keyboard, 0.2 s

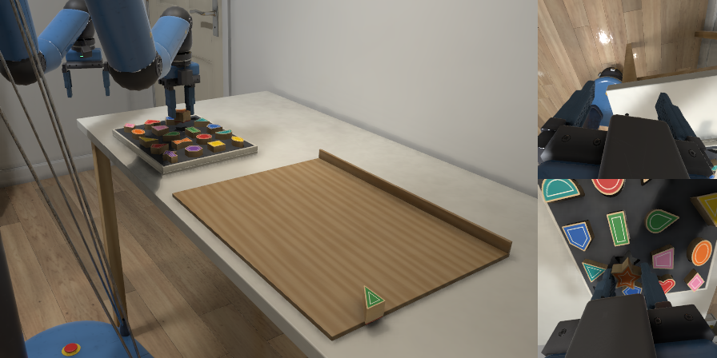R -222 393 1311, 0 100 0, -82 0 -58, 41. L -518 394 1493, 0 100 0, 97 0 23, 94. Base. Camera 462, 1 41 91, 100 -2 0

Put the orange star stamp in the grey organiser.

R> a1 f6 s1 x3
